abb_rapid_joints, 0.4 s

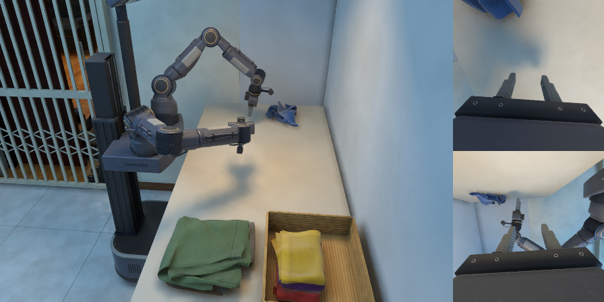R joints 49 63 66 94 -4 56 88, 476 -69 188, -10 94 -31, -99 -11 0, 50. L joints 2 44 -9 84 -30 63 12, 496 328 68, -19 21 -96, 2 -98 -22, 50. Torso joints 484. Base. Camera 592 -1581 973, -10 85 -52, 99 11 -1
T_ROB_R: MoveAbsJ [49.3,63.1,66.1,94.0,-3.8,56.3,88.1], vmax, fine, tool0;
T_ROB_R: g_MoveTo 50.4;
T_ROB_L: MoveAbsJ [1.9,44.0,-9.2,83.8,-30.4,63.2,11.6], vmax, fine, tool0;
T_ROB_L: g_MoveTo 50.0;
Set_torso [483.6];
Set_base [0.0,0.0,0.0];

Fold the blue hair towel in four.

T_ROB_R: MoveAbsJ [49.3,63.2,66.0,94.0,-3.9,56.3,88.0], vmax, fine, tool0;
T_ROB_L: MoveAbsJ [15.8,44.7,11.2,82.6,-47.4,60.2,38.8], vmax, fine, tool0;
Set_torso [485.1];
Set_base [0.0,-0.1,0.0];
